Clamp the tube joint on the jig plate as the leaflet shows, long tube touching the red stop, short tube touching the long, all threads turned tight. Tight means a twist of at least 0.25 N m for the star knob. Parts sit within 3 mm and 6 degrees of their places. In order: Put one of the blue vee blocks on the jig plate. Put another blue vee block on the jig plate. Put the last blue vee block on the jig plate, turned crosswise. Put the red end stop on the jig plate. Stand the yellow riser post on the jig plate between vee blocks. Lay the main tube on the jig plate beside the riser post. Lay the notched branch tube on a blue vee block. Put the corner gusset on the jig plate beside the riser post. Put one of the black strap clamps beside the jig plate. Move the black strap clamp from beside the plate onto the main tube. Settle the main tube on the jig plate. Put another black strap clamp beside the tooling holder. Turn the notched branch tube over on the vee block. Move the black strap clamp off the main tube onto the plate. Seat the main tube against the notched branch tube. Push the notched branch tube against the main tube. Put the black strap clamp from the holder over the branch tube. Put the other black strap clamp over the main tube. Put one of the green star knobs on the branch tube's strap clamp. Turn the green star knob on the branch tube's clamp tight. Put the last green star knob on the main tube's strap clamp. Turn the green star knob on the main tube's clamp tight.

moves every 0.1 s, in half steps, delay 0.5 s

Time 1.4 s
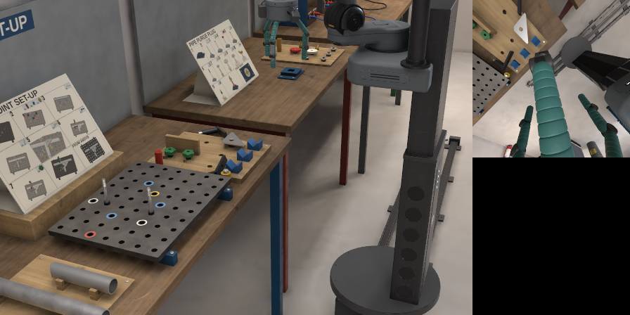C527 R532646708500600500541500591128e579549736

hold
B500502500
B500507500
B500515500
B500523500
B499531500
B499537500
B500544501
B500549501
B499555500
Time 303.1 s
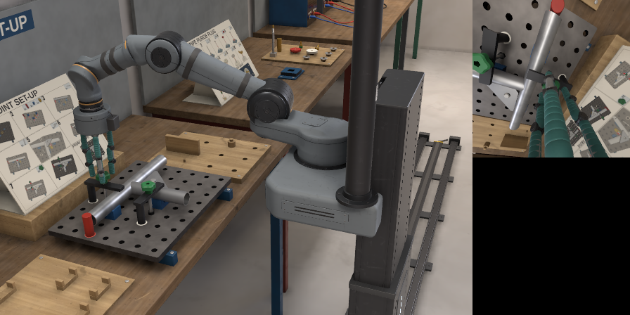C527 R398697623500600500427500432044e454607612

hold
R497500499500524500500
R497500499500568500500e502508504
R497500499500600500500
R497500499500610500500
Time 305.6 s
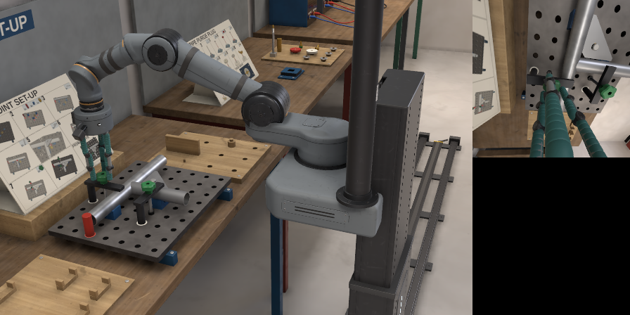C527 R398697623500600499596500529037e452604609

R499500498502610499500e499500498
R499500498502610499500
R499500498500612500500
R499500498499612498500
R499500498499586498500
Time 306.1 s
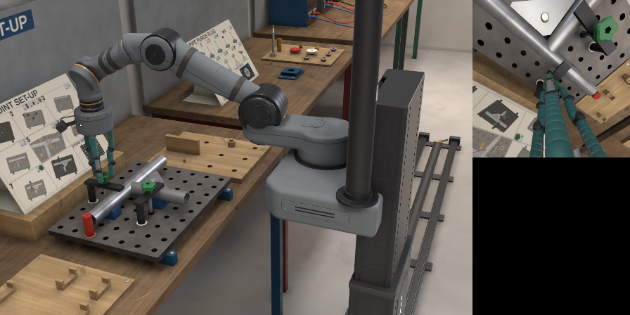C527 R398697623500600499574500433037e452604607

R499500498500542500500
hold
hold
hold
R499500498499500498510
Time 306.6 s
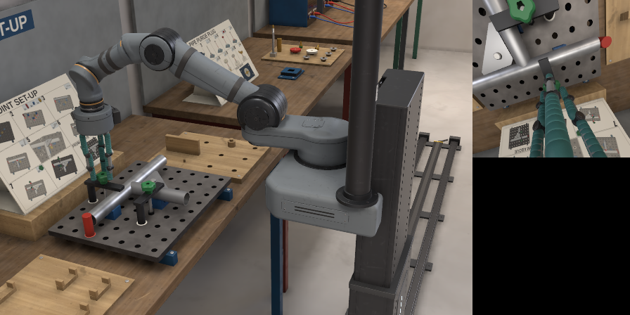C527 R398697623500600500483500401037e451604607

hold
hold
hold
hold
hold
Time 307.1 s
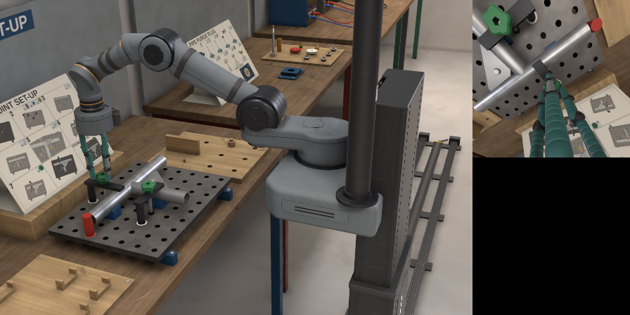C527 R398697623500600499473499404038e451604606

R498500501500476500500
R498500501500432500500
R500500500500400500500
R503500501500390500500
R500500500498390501500
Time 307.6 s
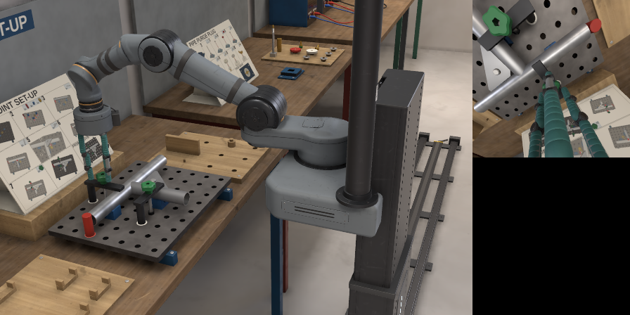C527 R398697623500600499473499404048e451604606

R500500500498390501500
R500500500500390500500
R500500500500390500500
R500500500498390501500
R500500500498390501500
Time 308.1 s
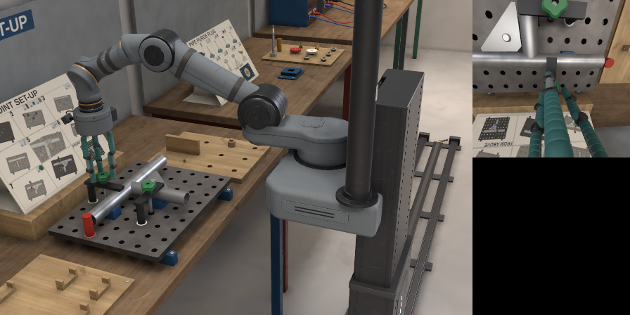C527 R398697623501600500554499416048e452604608

R500500500500390500500
R500500500500390500500
R500500500499390498500
R500500500499390498500
R500500500498390501500
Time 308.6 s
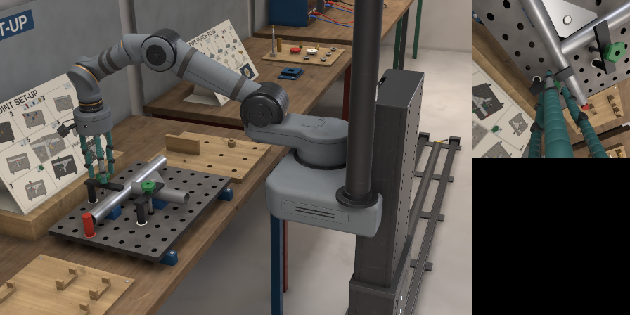C527 R398697623500600500600500503048e452605609

R500500500498390501500
R501500502499390498500
R500500500499390498500
R500502500500390500500
R500500500500390500500
